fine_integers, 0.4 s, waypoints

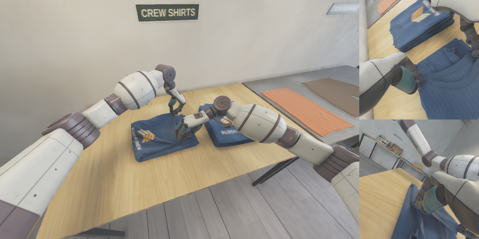R 598 -55 79, -9 47 -88, -18 86 48, 0, tips 22 53 151, 30 72 155, 6 67 153. L 798 -15 76, -7 37 -93, -18 91 37, 0, tips 21 -55 150, 31 -66 154, 6 -67 153. Base. Head -5 45. Camera 220 -7 587, 70 -6 -71, -9 -100 0
59765,-5476,7873,3049,-29883,-7607,0,2222,5292,15067,2965,7152,15455,640,6710,15264,79802,-1500,7563,2957,-30327,-5880,0,2129,-5509,15025,3109,-6574,15358,593,-6671,15290,0,0,0,-887,7858

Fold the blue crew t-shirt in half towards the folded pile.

60261,-7328,6667,3036,-29792,-7883,0,2432,6945,14345,2904,5505,14826,668,6236,15038,80263,-3374,6500,2961,-30255,-6389,0,2385,-7110,14345,2945,-5196,14748,597,-6195,15076,-7,20,0,-885,7853
